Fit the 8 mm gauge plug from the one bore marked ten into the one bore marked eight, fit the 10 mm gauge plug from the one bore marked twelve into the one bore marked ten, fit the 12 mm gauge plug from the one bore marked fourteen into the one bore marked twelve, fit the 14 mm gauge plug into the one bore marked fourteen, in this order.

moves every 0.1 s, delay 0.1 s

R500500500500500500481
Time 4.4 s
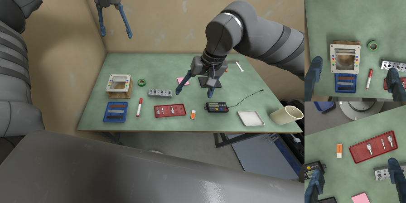C557 R540596321500600500401500513124e617548294 L449568393500600500599500488124e399524329

R497501503500503500500
R492502507500509500462
R485504512500515500500
R479506517500521500460
R474507521500525500472
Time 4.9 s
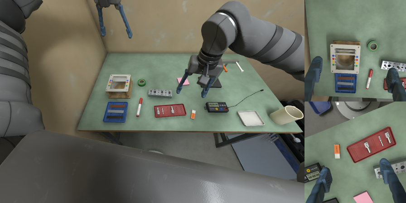C557 R536597324500600499403500526079e613550298 L449568392500600500599500488124e399524329

R470508525500529500470
R466509528500533500500e464515524
R464510531501535500479e461517524
R462512532501536500500
R461513533501536500500
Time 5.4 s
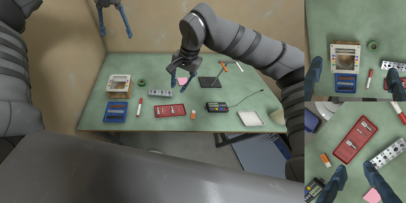C557 R522600336500600499425501566029e598555308 L449568393500600500599500488124e399524329

R460516533501536501500e458510519
R459520534501536501500e458510517
R460526533501536500500e458509514
R461532533501536500500e457515512
R464536531502534500500e459518509
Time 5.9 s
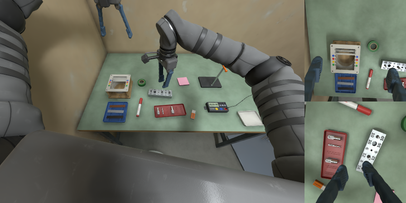C557 R506609349500600498468502595029e580559315 L449568393500600500599500488124e399524329

R467540528502531500500e463520506
R472542524502527500500e468518504
R476543520501522501500e473517502
R482540515501516501500
R487533511501510501500
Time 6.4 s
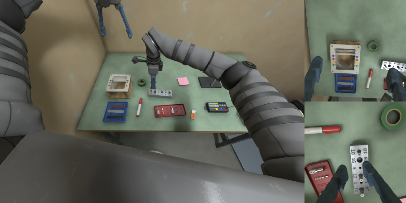C557 R494626359501600499505501600029e565566317 L449568392500600500599500488124e399524329

R492522507
R497512504501502500500
hold
R500502500501500500500
hold
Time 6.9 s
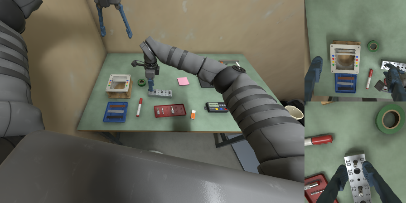C557 R492632361500600499510501599029e563569317 L449568392500600500599500488124e399524329

R500500500
R500502500
R499510501
R499520500
R499525500
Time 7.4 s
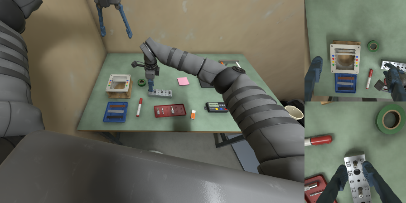C557 R492635361500600500510500600029e562571316 L449568393500600500599500488124e399524329

R500523500e500507498
R500515500e501502500
hold
hold
R500500500500500500470
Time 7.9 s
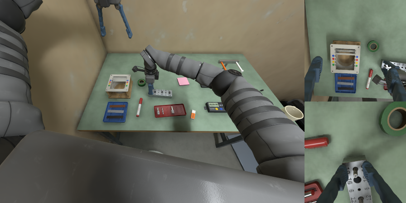C557 R492641361500600500510500600029e562573316 L449568392500600500599500488124e399524329

hold
hold
hold
hold
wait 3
R500493500
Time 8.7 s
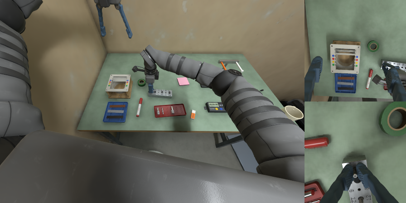C557 R492641361500600500510500600006e562573316 L449568393500600500599500488124e399524329

R500485500
R500477500
R500473500
R501471500
R503471500
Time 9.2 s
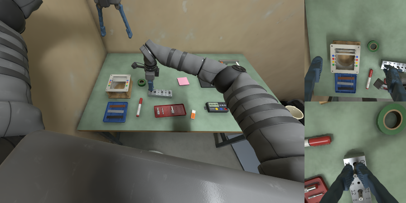C557 R492632361500600500510500600006e563567317 L449568393500600500599500488124e399524329

R509477499
R518485498
R529492497
R539496496
R545499496e542503491
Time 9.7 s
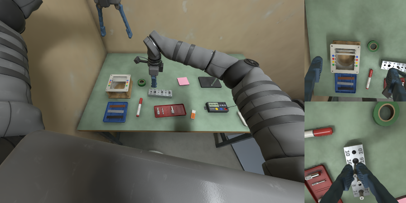C557 R500626360500600500510500600006e571563316 L449568393500600500599500488124e399524329

R546501495
R541504496
R533506496
R521513498
R511519499
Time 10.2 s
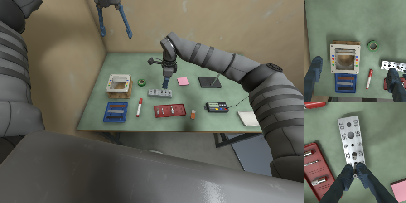C557 R516627358500600500510500600006e585564312 L449568393500600500599500488124e399524329

R504522499
R501520500
R500514500
hold
hold
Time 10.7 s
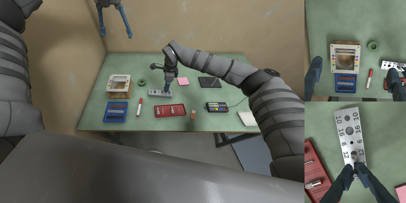C557 R517635358500600500510500600006e586568312 L449568393500600500599500488124e399524329

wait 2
R500501500
R500502500
R500503500
hold
R500502500
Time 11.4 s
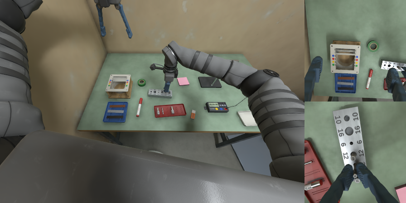C557 R517635358500600500510500600006e586569311 L449568393500600500599500488124e399524329

R500502500
R500503500
hold
R500503500
R500503500
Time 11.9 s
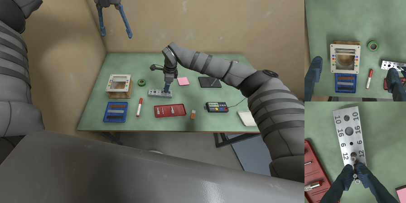C557 R517636358500600500510500600006e586569311 L449568393500600500599500488124e399524329

R500504500
R500505500
R500507500
R500508500
R500508500
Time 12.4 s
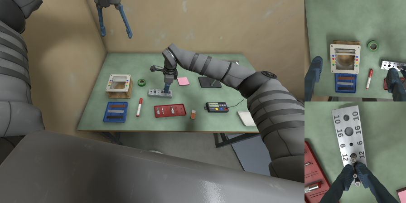C557 R517639358500600500510500600006e585571311 L449568392500600500599500488124e399524329

R500508500500500501500
R500506500
R500504500
hold
hold
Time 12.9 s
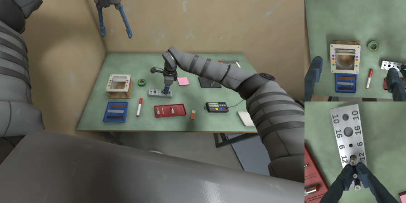C557 R517641358500600500510500600006e586572311 L449568392500600500599500488124e399524329

R500501500500500500524
hold
hold
hold
R500499500
R500494500
